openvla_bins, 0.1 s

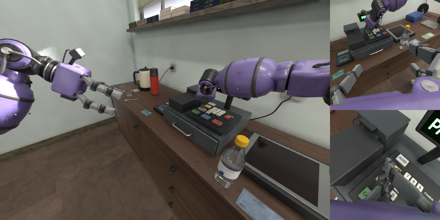R 238 -48 691, 21 32 92, 95 16 -27, 0. L -162 -43 389, 82 35 44, 30 38 -87, 128. Camera 500, 0 -86 -50

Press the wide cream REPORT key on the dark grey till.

128 130 129 128 128 128 0 128 128 128 128 128 128 255
